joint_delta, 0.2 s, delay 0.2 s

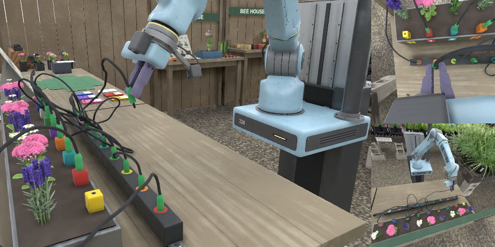R joints -37 38 -21 85 3 32 -1, 682 251 232, 53 9 -84, 15 -99 -1, 10. Torso joints 516. Base. Camera 886 800 352, -47 -83 -30, -87 49 0

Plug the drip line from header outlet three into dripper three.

R404673371275493510691490 B500500500
